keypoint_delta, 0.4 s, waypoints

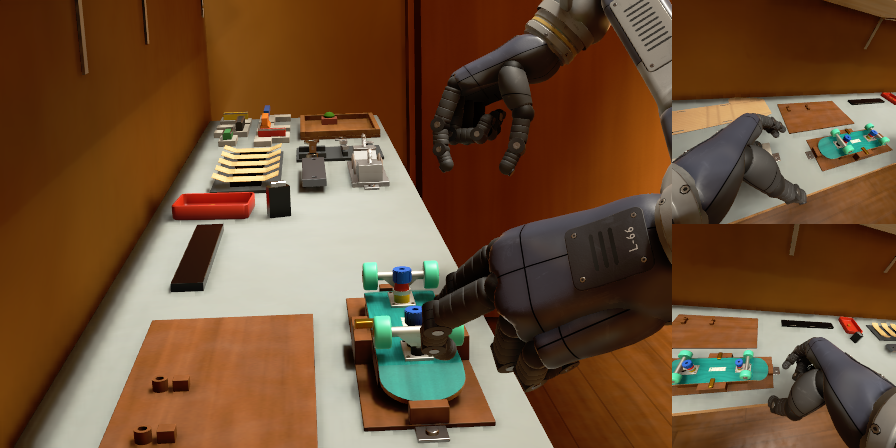R 136 191 957, -17 90 -39, -92 0 39, 30, tips 15 16 124, 15 78 125, 6 44 74, -10 40 66, -21 39 60. L 111 210 540, -3 71 71, 100 0 4, 92, tips 15 7 124, 24 -100 125, 7 -100 126, -10 -40 66, -22 -39 59. Base. Camera 331, -1 26 97, 100 3 0

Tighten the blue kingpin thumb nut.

done
